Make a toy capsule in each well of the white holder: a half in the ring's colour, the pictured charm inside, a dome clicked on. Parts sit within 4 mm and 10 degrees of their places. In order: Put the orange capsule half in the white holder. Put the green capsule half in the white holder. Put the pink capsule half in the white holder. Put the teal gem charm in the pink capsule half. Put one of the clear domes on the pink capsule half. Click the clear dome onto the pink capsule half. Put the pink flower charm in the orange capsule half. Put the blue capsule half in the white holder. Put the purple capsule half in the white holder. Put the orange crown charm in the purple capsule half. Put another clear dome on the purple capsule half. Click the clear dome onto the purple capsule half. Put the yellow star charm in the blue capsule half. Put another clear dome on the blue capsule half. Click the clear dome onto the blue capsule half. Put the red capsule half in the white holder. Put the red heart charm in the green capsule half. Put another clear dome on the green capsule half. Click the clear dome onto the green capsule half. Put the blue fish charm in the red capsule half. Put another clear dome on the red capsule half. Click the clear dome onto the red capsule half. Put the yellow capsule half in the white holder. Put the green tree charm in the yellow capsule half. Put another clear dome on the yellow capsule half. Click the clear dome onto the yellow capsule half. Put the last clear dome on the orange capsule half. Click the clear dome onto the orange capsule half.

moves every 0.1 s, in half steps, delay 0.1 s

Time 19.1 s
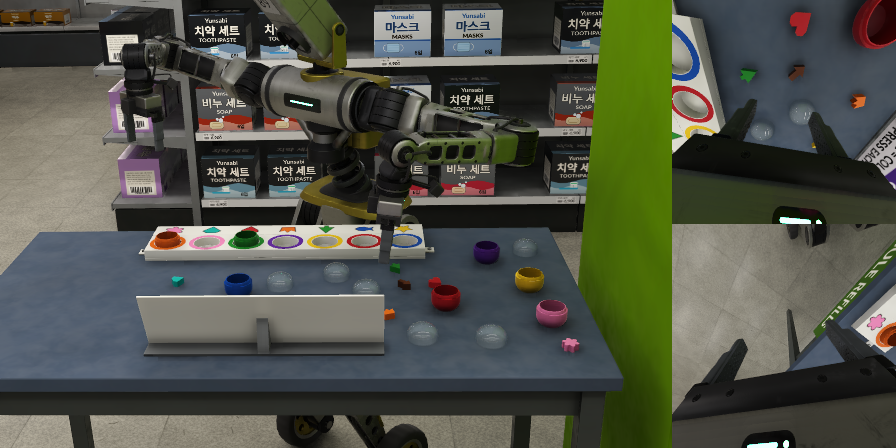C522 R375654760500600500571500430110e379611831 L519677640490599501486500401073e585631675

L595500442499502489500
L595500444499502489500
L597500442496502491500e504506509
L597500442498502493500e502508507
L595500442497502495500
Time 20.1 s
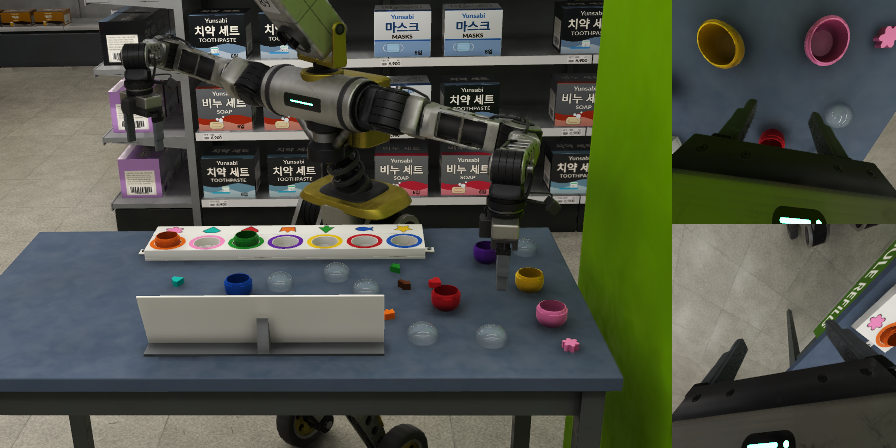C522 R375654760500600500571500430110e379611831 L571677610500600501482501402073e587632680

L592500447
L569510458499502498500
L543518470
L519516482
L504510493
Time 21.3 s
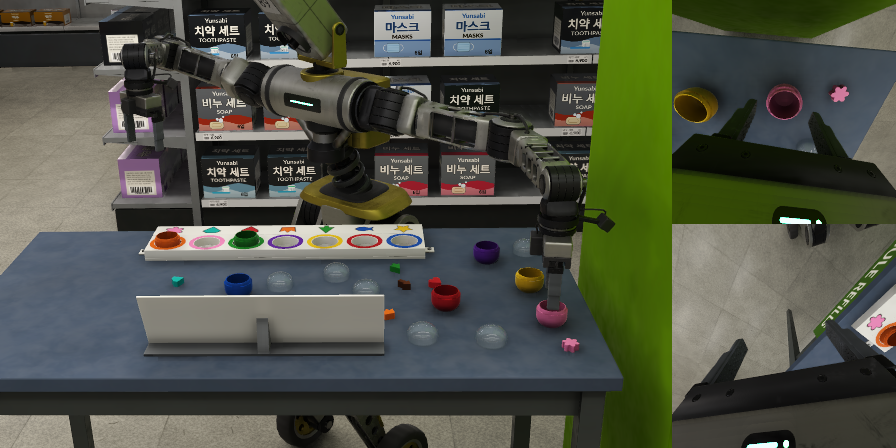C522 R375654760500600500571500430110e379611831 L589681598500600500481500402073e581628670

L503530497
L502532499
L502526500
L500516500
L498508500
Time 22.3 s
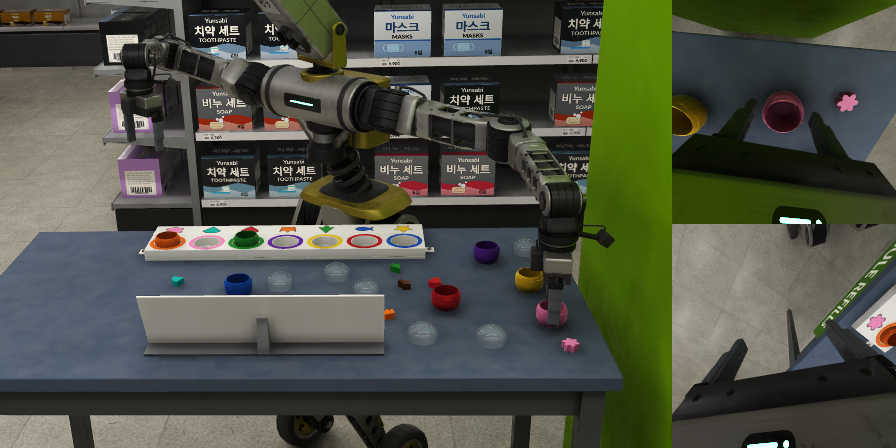C522 R375654760500600500571500430110e379611831 L590688598500600500481500402068e580627669

hold
hold
L500496500
L500480500
L495464503
L472446513
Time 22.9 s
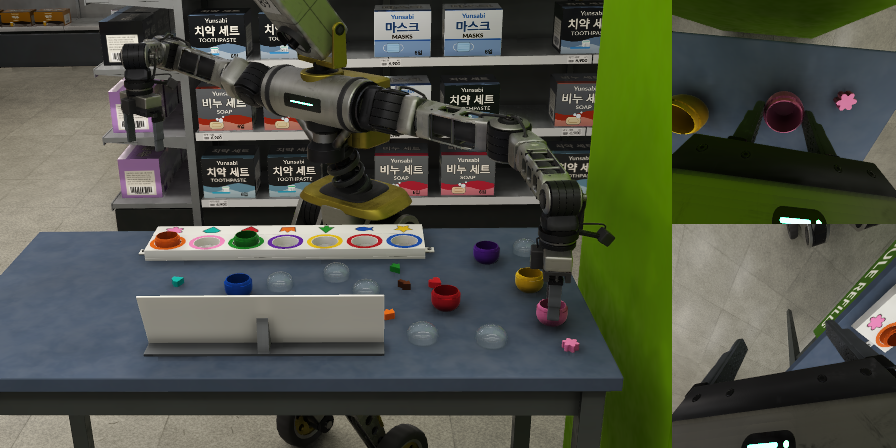C522 R375654760500600500571500430110e379611831 L590686598500600500481500402053e580627670

L450436526500502500500
L428450537
L412476546e518524527
L403492549502502500500
L401498549
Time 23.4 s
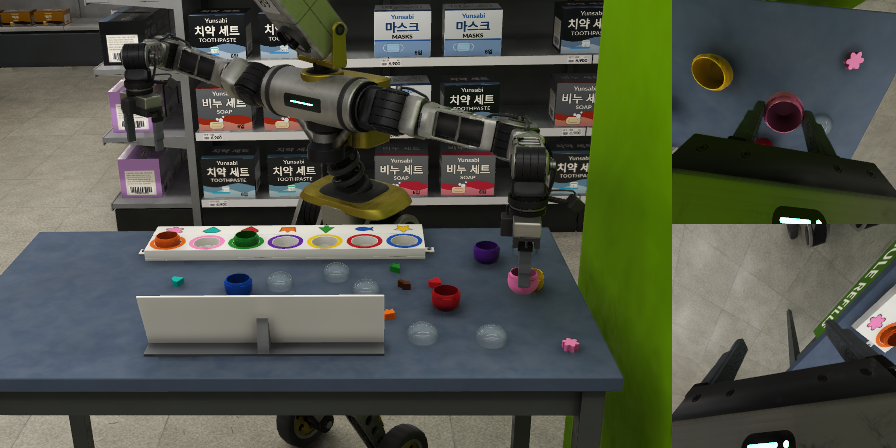C522 R375654760500600500571500430110e379611831 L574674606501600499480499402053e586631677

L402502551501502502500
L400502551
L400502551
L400502551502502500500
L400502551e485494478
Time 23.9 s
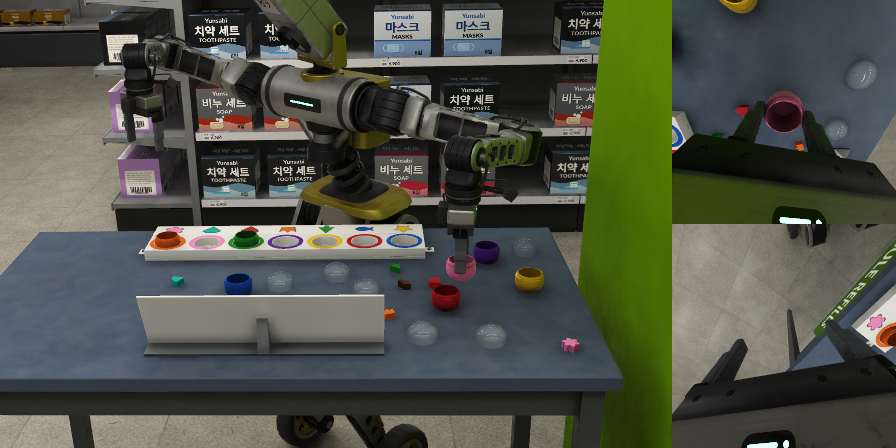C522 R375654760500600500571500430110e379611831 L548673620501600499479499402053e587632679

L400502551
L400502551501502502500
L400502551
L400502551502502500500
L402502551502502500500
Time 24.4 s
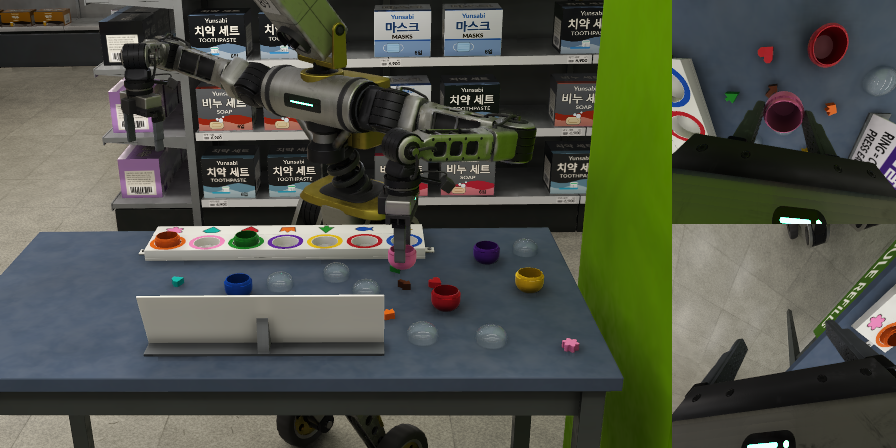C522 R375654760500600500571500430110e379611831 L521673634501600499477499403053e582628671

L402500551501502502500
L400500551501502502500
L401500549e427460446
L403500549500502500500e418454450
L403500548
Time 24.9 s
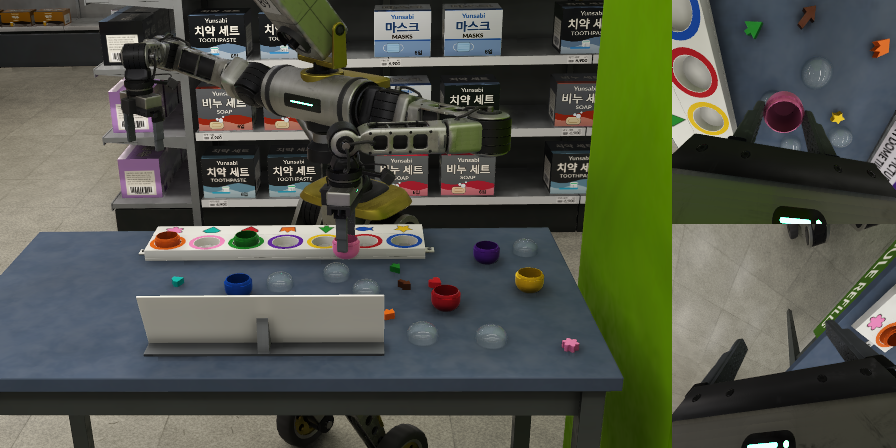C522 R375653760500600500571500430110e379610831 L494674648500600500475500403052e566619657

L403500549502502500500
L403500549501502502500
L403500549
L403500549e390472486
L403498549500502500500
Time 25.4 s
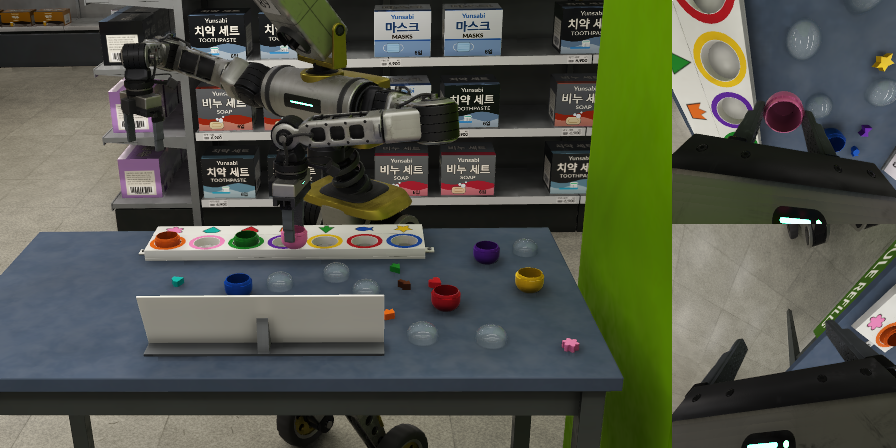C522 R375654760500600500571500430110e379611831 L468674662500600499474500403052e537610647

L405498550
L405500550501502502500
L403500549501502502500
L403500549500502500500e396494529
L403502549e397494538
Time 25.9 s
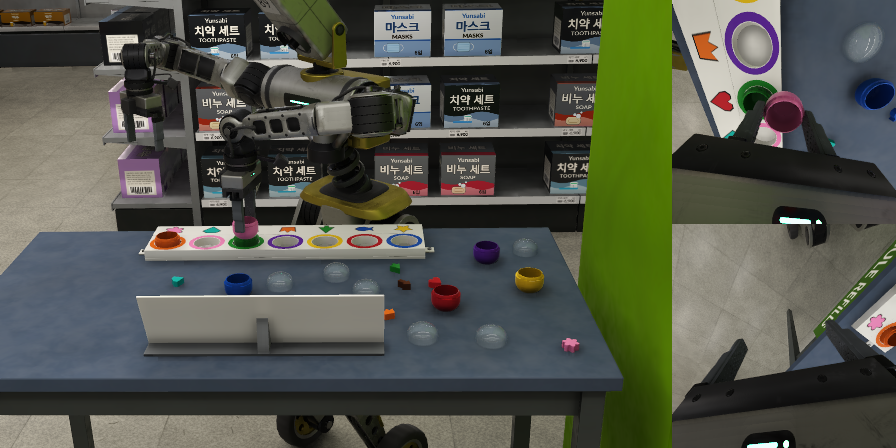C522 R375654760500600500571500430110e379611831 L441674676500600500472500404052e507607649

L410506545500502502500
L433518535
L460526519
L484524506
L496514501
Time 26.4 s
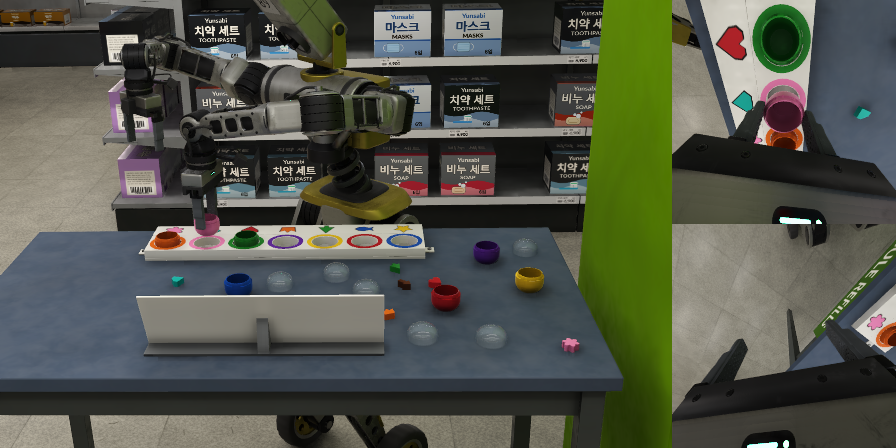C522 R375654760500600500571500430110e379611831 L421677687500600500471500404052e485609658

hold
hold
hold
L502516500
L502530500
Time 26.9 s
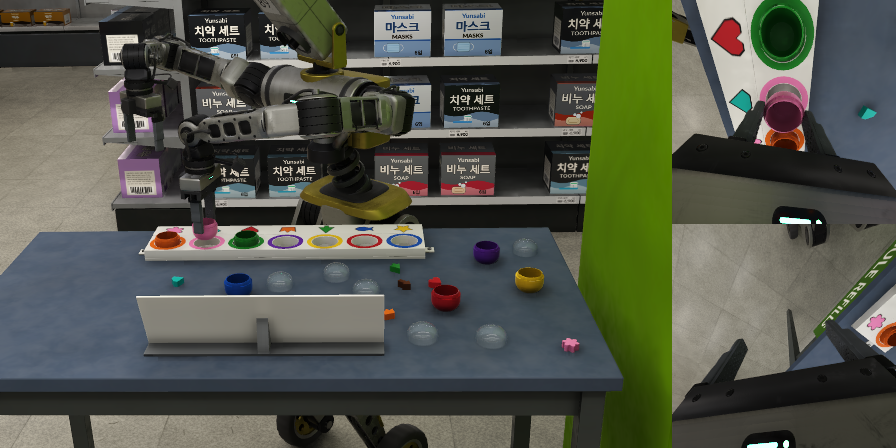C522 R375654760500600500571500430110e379611831 L420679687500600500471500404052e485610658

L500532500
L500526500
L500518500
L500510498500500500515
hold
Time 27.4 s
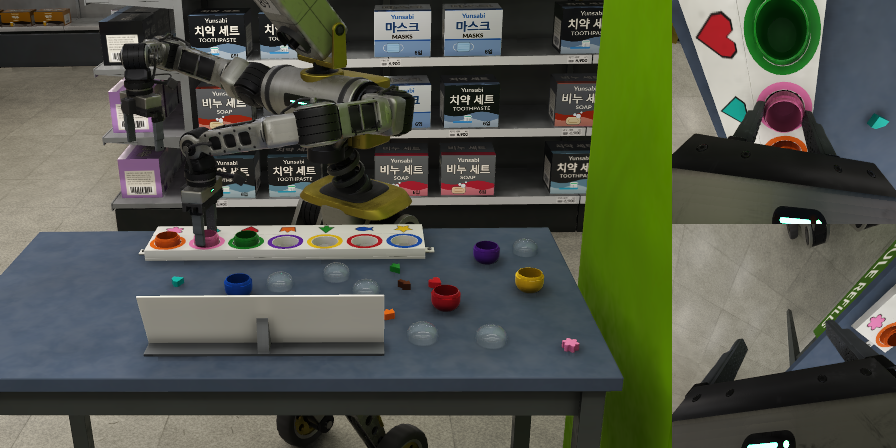C522 R375654760500600500571500430110e379611831 L420686687500600500471500404053e484614657

hold
hold
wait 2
L500486500
L499470498e503476503
L494458476
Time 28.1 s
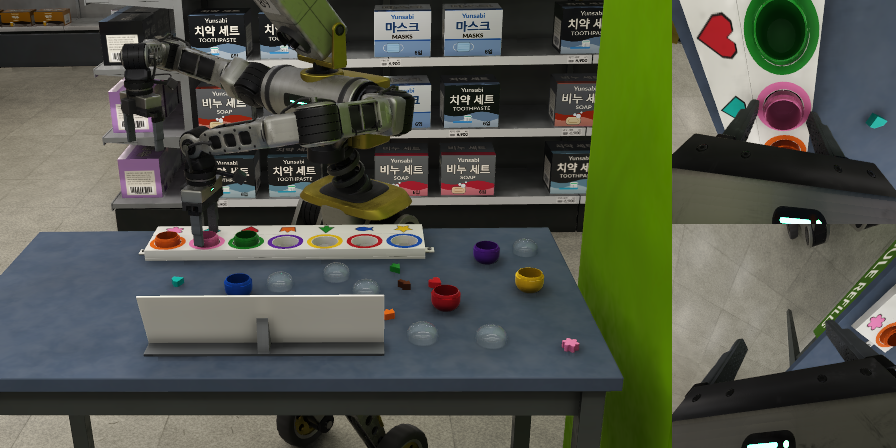C522 R375654760500600500571500430110e379611831 L420684687500600500471500404067e484614657

L486456449
L482472425
L479490412500500500468
L479498406
L479500404
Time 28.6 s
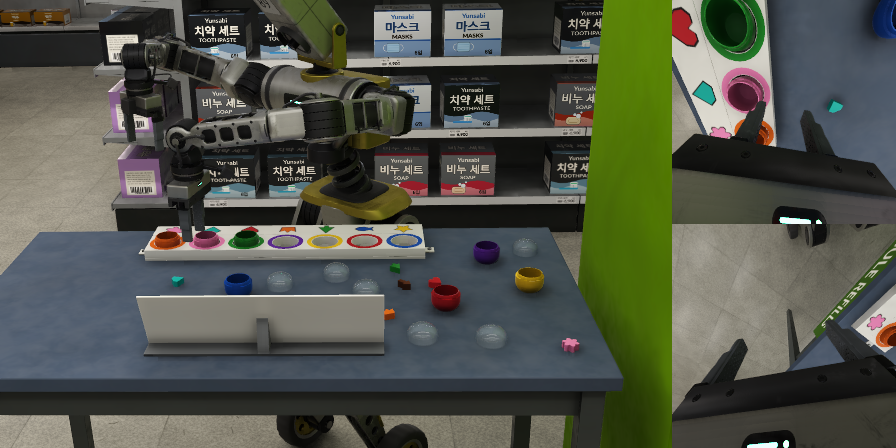C522 R375654760500600500571500430110e379611831 L416677669500600500471500404036e486611657

L483504407e488512505
L486506416
L488512441
L489518470
L491516487
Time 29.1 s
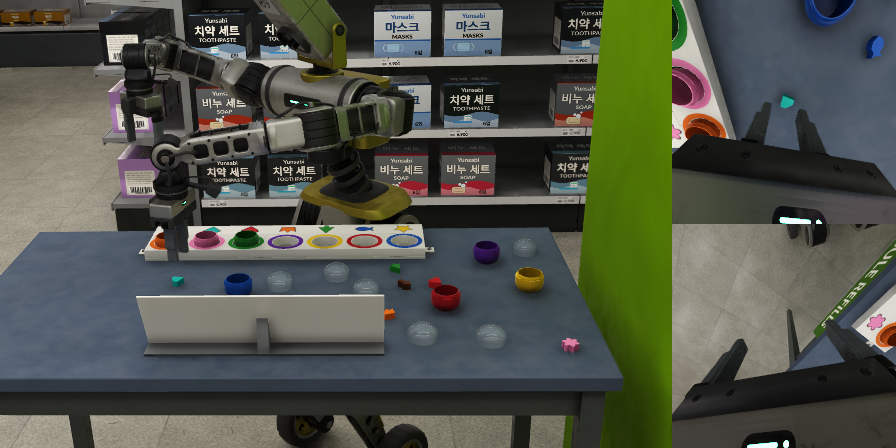C522 R375654760500600500571500430110e379611831 L412679648500600500471500404035e483616658

L495510497
hold
hold
hold
L498512501
L498526501
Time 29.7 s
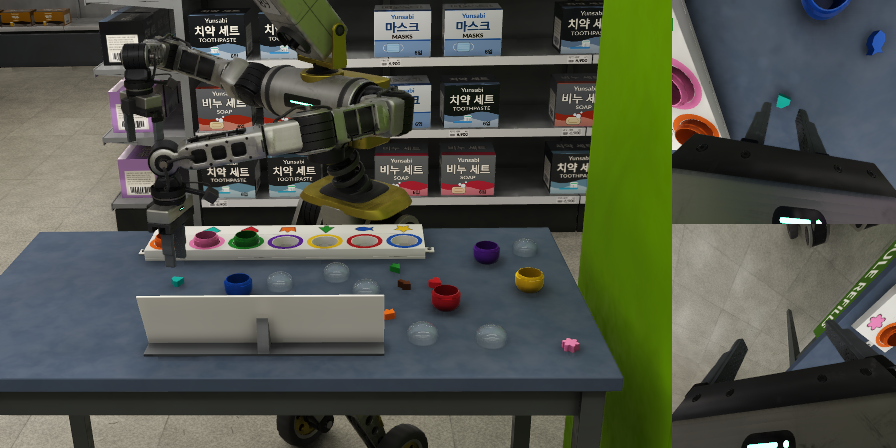C522 R375654760500600500571500430110e379611831 L411681647500600500471500404035e481618659

L500540500500502500500
L500544500
L500534500
L500522500500502500500
L500510500
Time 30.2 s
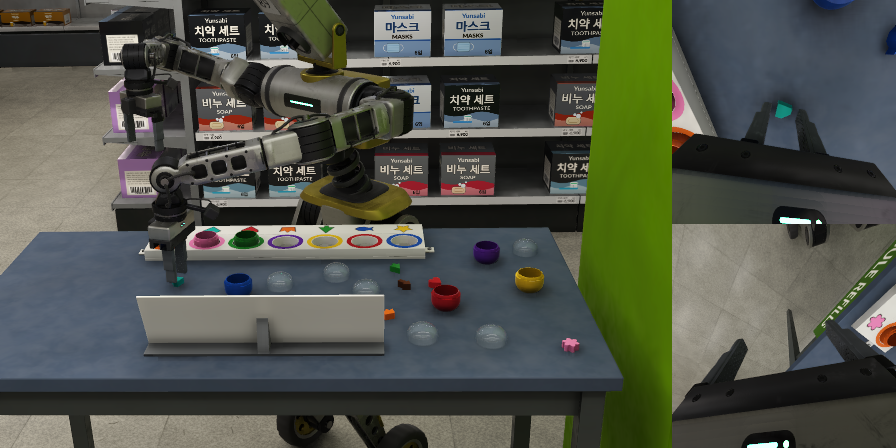C522 R375654760500600500571500430110e379611831 L410690647500600500470500404035e481623659

L500506502
hold
hold
L500500500500500500481
hold
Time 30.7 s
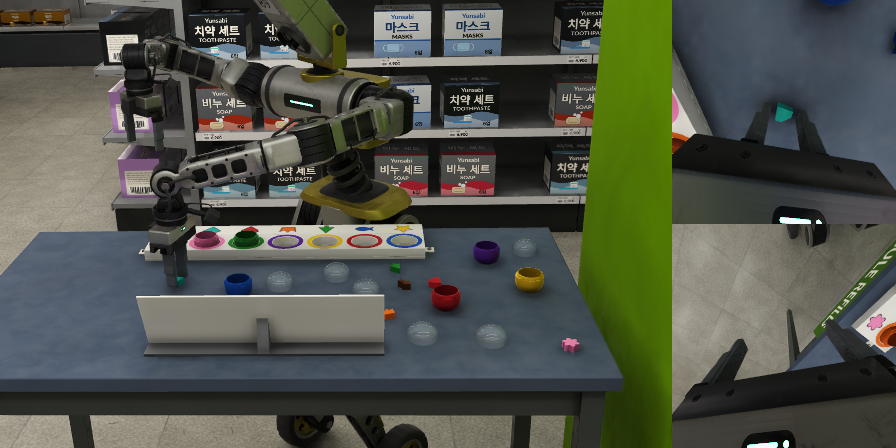C522 R375654760500600500571500430110e379611831 L410692647500600500470500405035e480624659

hold
hold
L500498500
L500484500
L500466500500498500500e500476500
L501454504500484500500
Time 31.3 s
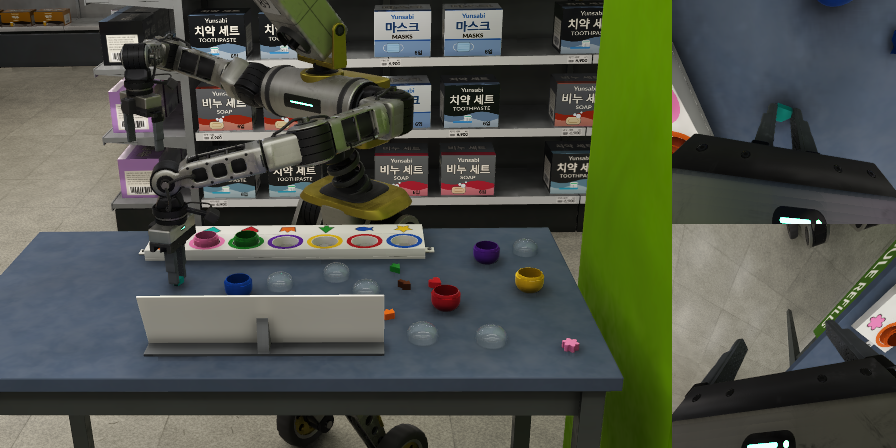C522 R375654760500600500571500430110e379611831 L410690647500600500470500405020e481623659

L504450509500472500500
L506454518500466500500
L508458527500464500500
L509466537500464498500
L511476544500466498500
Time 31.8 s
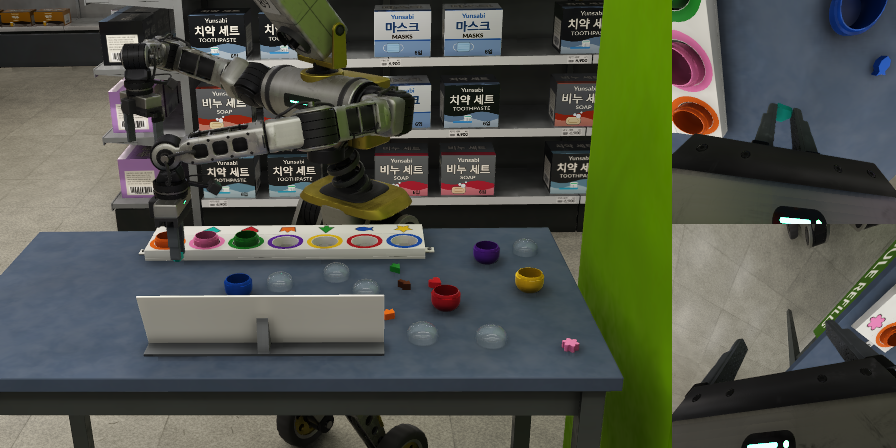C522 R375654760500600500571500430110e379611831 L411678651500600500494500400020e483615658

L512484549500466500500e513474497
L512488551500464500500
L512494551502464500500
L514500551502464500500
L514500551500464500500
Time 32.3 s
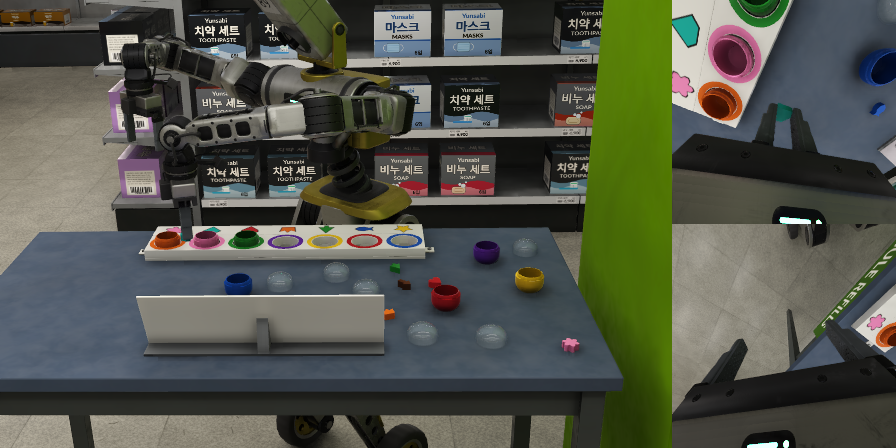C522 R375654760500600500571500430110e379611831 L415674664500600500527500404020e486609657

L512500551500464500500
L511500552502464500500e499482506
L514500551502464499500
L512502549500466498500
L510506542500466500500
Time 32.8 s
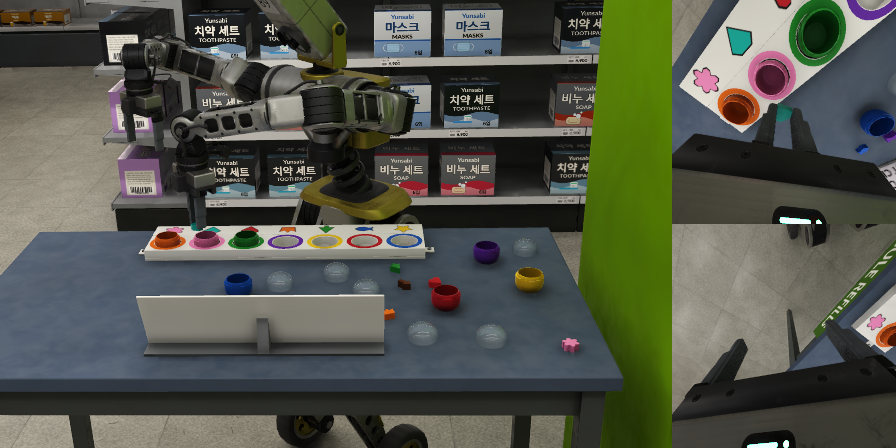C522 R375654760500600500571500430110e379611831 L419673679500600500558500419020e486605658

L508512533500474500500
L507516522500484500500
L503514511500492500500
L499510504
hold
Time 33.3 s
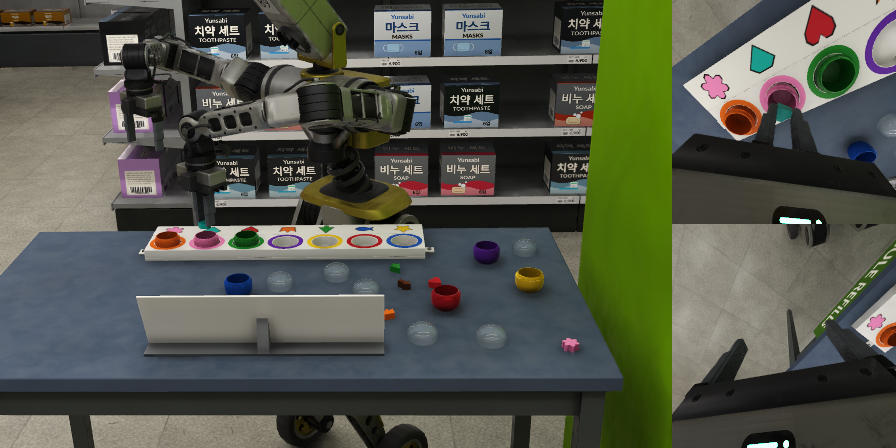C522 R375654760500600500571500430110e379611831 L421677686500600500574500432020e485605659

hold
L500500498
hold
hold
hold
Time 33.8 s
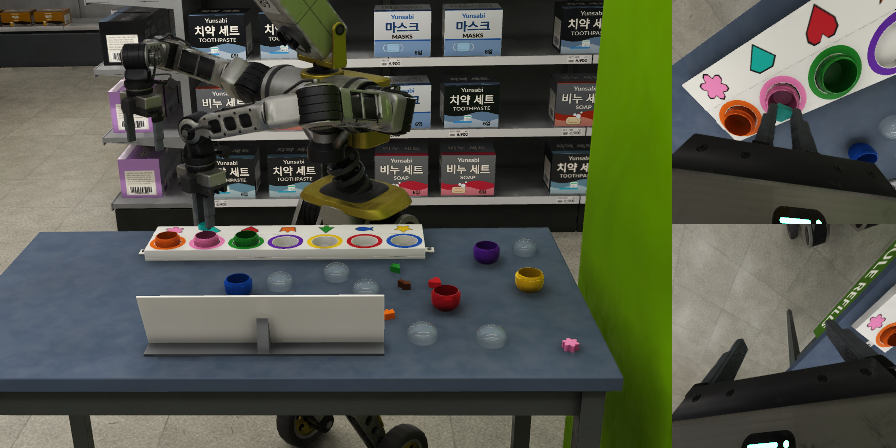C522 R375654760500600500571500430110e379611831 L421677686500600500574500432020e485605659

L501512502
L501524504
L501524504
L500518500
L500512500
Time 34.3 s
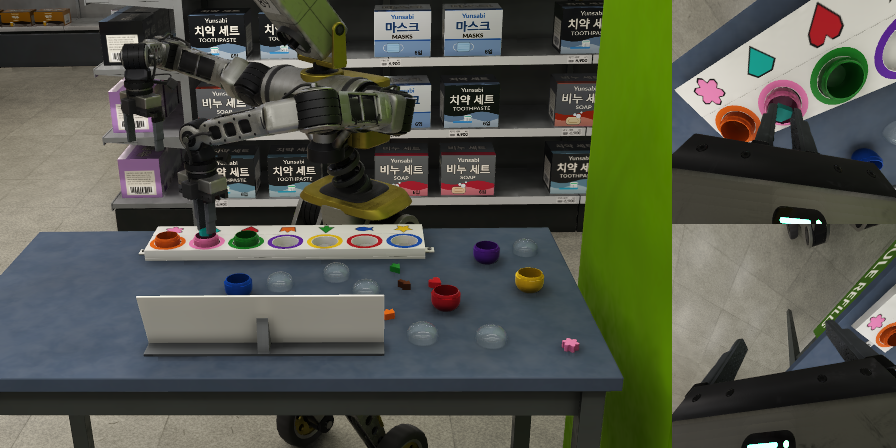C522 R375654760500600500571500430110e379611831 L421681687500600500574500432020e484607659

L500508500500500500512
hold
hold
hold
L500500500500500500526
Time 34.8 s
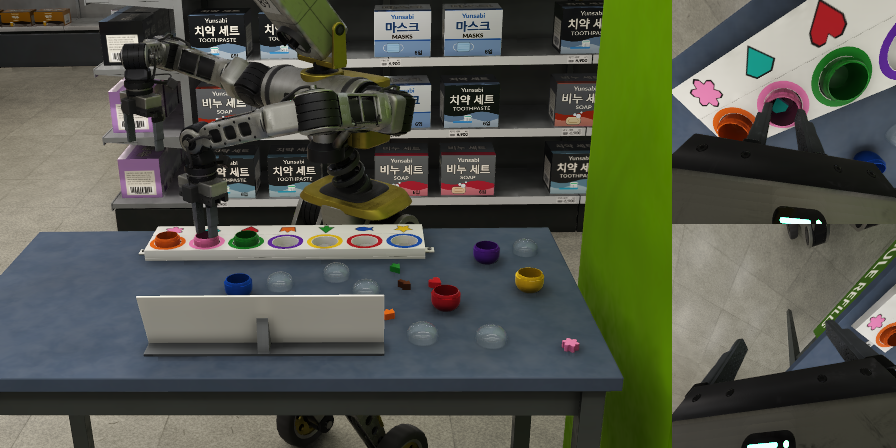C522 R375654760500600500571500430110e379611831 L421683687500600500573500432032e484608659

hold
hold
hold
L500500500500500500514
hold
hold
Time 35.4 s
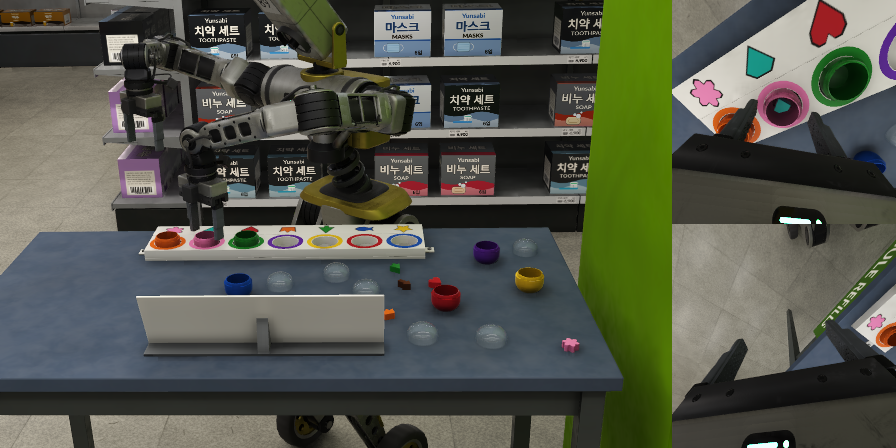C522 R375654760500600500571500430110e379611831 L421683687500600500573500432072e484608659

hold
L500496500500500500460
L500494500500500500460
L500496500500500500460
L500498500500500500468
hold
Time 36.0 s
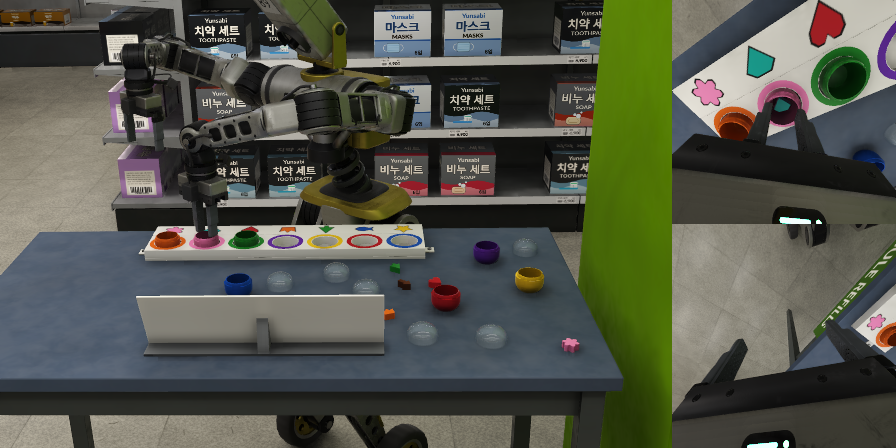C522 R375654760500600500571500430110e379611831 L421682687500600500573500432024e484608659

L500500500
hold
L500502500
L496512499
L494524500e491508504
L496528501e491508504
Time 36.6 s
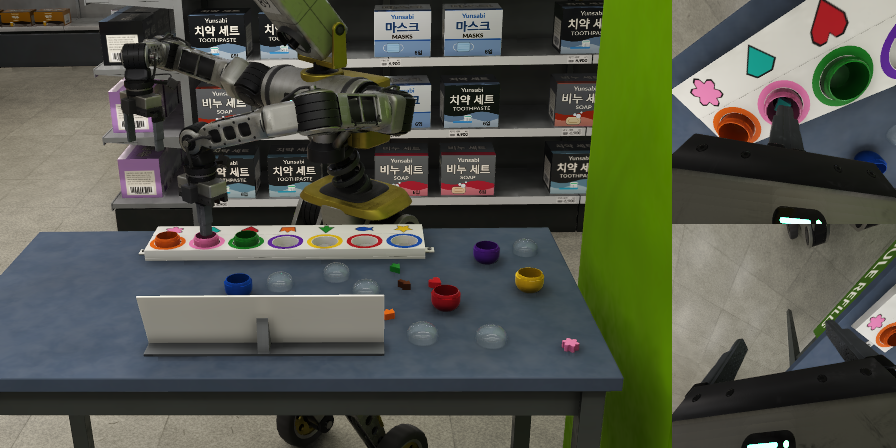C522 R375654760500600500571500430110e379611831 L420684687500600500574500432000e484608659

L498524501
L500516500
L500508500500498500500
L500504500500490500500
L502502499500482500500
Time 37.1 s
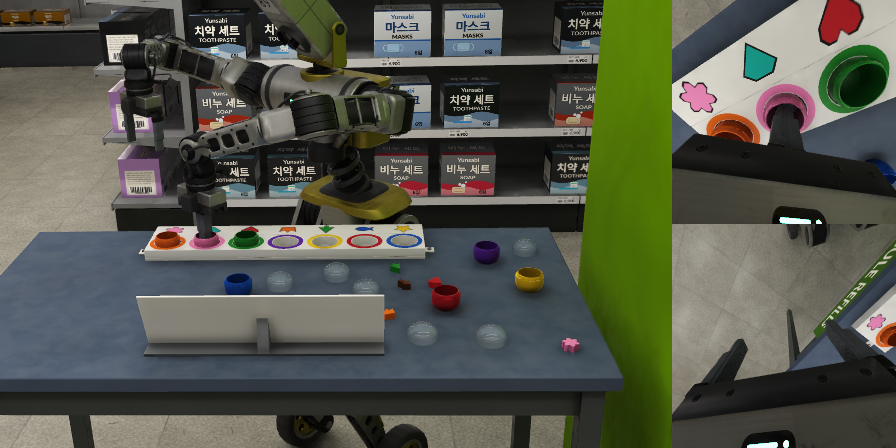C522 R375654760500600500571500430110e379611831 L420688687500600500575500433000e482610659

L504502499500478500500
L504500499500480500500
L502484499500488500500
L500466500
L498464501
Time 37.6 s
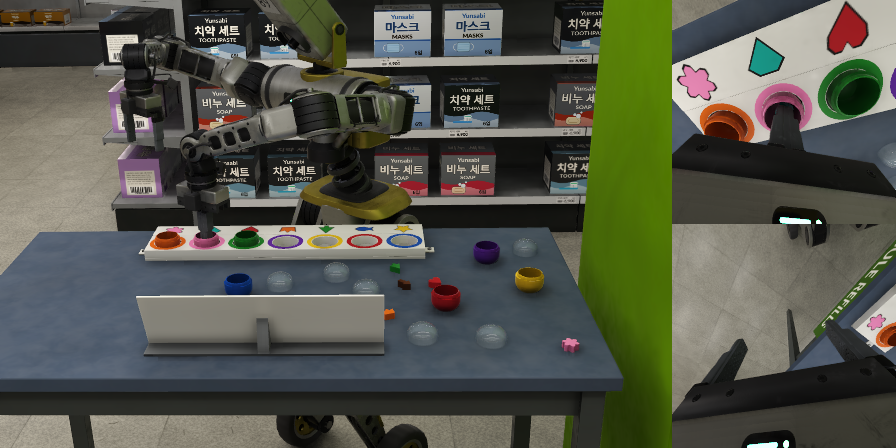C522 R375654760500600500571500430110e379611831 L420686687500600500584500446000e483609659

L498476500
L498486500
L500494500500500500540
L500498500500500500540
L500500500500500500540
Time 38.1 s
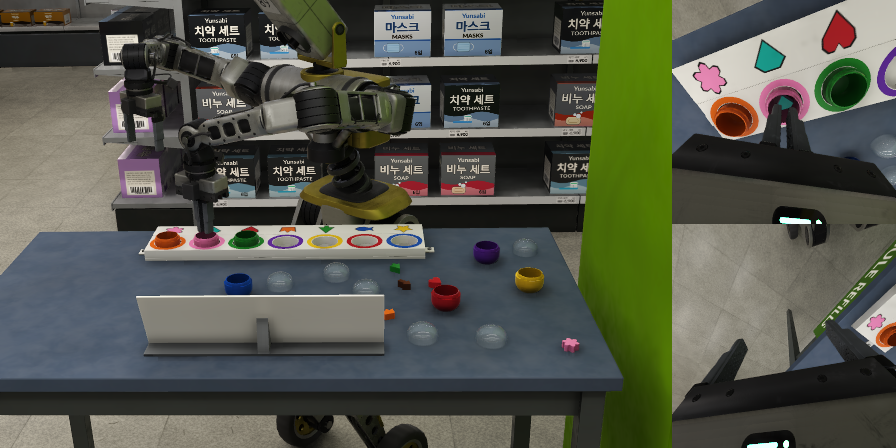C522 R375654760500600500571500430110e379611831 L420681687500600500584500445024e484607659

L500500500500500500511
L500500500
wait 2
L505486495
L518474488e520482493
L543478468500496500500e549478479
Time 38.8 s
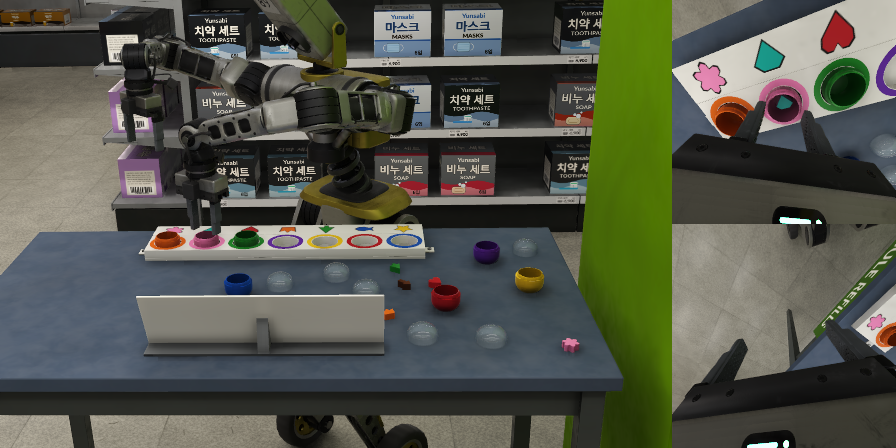C522 R375654760500600500571500430110e379611831 L421680687500600500584500445050e484606659

L571490448500494500500e575484465
L584496439500494500500e590492461
L588500438500494500523e595498467
L588502438500494498500e598502473
L589500436500494498500e600504480
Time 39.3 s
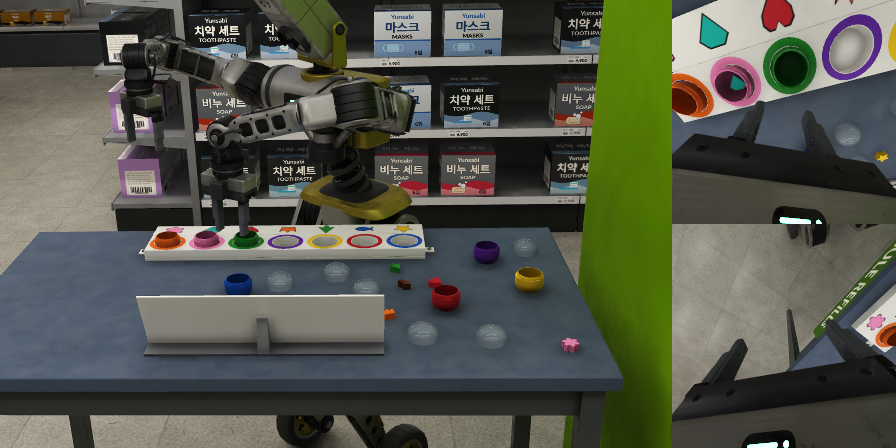C522 R375654760500600500571500430110e379611831 L439677673500600500586500449068e505603651

L589500436500494498500e600508486
L588500438500494500500e599512494
L586500437500492500500e599516501
L589500436500492498500e595518508
L587500435499494498500
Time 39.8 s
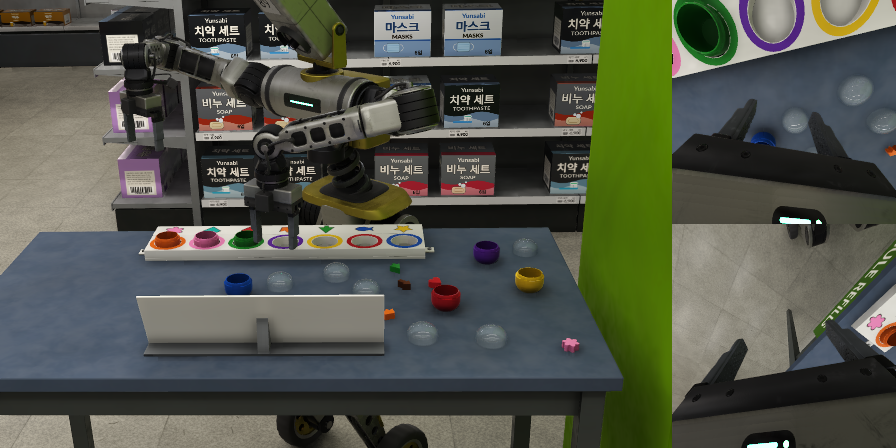C522 R375654760500600500571500430110e379611831 L463677656500600500589501455073e533605647

L588500438499494498500
L588500438500494500500
L589500436500494500500
L587500435498492500500
L587500435499492498500
